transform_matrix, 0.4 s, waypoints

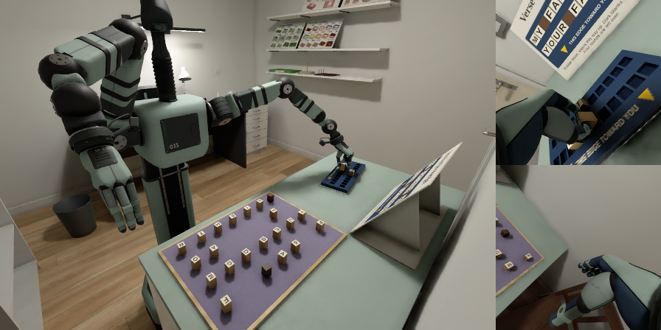R 482 -291 303, 0 0 -100, 100 0 0, 81, tips 13 -10 103, 18 89 104, 3 90 105, -11 90 102. L 452 651 53, -1 3 -100, -98 -21 0, 7, tips 13 -26 104, 13 -53 105, 5 -38 53, -9 -36 48. Base. Camera 885 -354 561, -67 59 -45, 67 74 -1
right matrix: 0.000 1.000 -0.002 0.482 1.000 0.000 0.000 -0.291 0.000 -0.002 -1.000 0.303; gripper: 0.081; thumb: 0.013 -0.010 0.103; index: 0.018 0.089 0.104; middle: 0.003 0.090 0.105; ring: -0.011 0.090 0.102
left matrix: 0.213 -0.977 -0.008 0.452 -0.976 -0.214 0.030 0.651 -0.031 0.002 -1.000 0.053; gripper: 0.007; thumb: 0.013 -0.026 0.104; index: 0.013 -0.053 0.105; middle: 0.005 -0.038 0.053; ring: -0.009 -0.036 0.048
base: 0.000 0.000 0.000

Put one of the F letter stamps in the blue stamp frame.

right matrix: 0.000 1.000 -0.001 0.483 1.000 0.000 0.001 -0.292 0.001 -0.001 -1.000 0.303
left matrix: 0.216 -0.976 -0.027 0.450 -0.958 -0.217 0.185 0.652 -0.186 -0.014 -0.982 0.053; gripper: 0.000; thumb: 0.014 -0.041 0.099; index: 0.015 -0.038 0.100; middle: 0.005 -0.037 0.053; ring: -0.009 -0.035 0.048
